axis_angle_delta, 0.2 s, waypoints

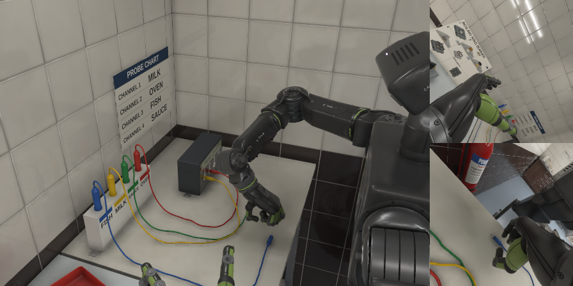R 328 -135 51, 4 6 -100, -98 -20 -6, 14, tips 17 26 106, 17 68 108, 7 44 74, -10 41 66, -21 40 59. L 325 367 377, 56 -82 13, -83 -55 11, 96, tips 15 12 123, 21 -106 124, 4 -106 125, -13 -107 122, -28 -104 102. Base. Camera 147 741 797, 31 -82 -48, -94 -35 1

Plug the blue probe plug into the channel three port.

right position: -1.8 1.8 -0.7; rotation: -0.25 0.26 -0.93 7.7; gripper: 1.5; thumb: 0.0 0.0 0.0; index: 0.0 0.0 0.0; middle: 0.0 0.0 0.0; ring: 0.0 0.0 0.0; little: 0.0 0.0 0.0
left position: 0.0 0.0 0.0
base: 0.0 0.0 0.0
